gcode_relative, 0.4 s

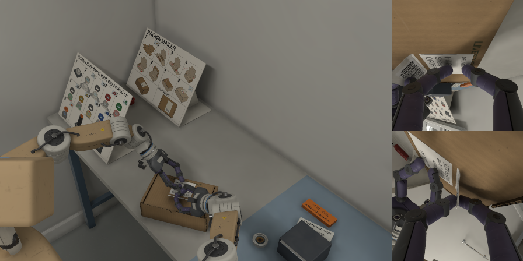R 554 -1 896, 7 86 -50, -73 -30 -62, 0, tips 0 -7 146, 0 5 146. L 619 43 888, 26 -59 -76, 92 39 0, 12, tips 0 14 145, 0 -14 146. Base. Camera -142 -623 1983, 60 47 -65, 61 -79 0

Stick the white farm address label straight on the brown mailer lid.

T1 G91 G1 X-0.9 Y0.0 Z0.5 A0.0 B0.0 C0.0 S0.4
T2 G91 G1 X-1.2 Y0.1 Z-8.4 A0.0 B0.0 C0.0 S11.4
T2 M100 (thumb) 0.0 -1.5 -0.6
T2 M100 (index) 0.0 3.3 -0.9
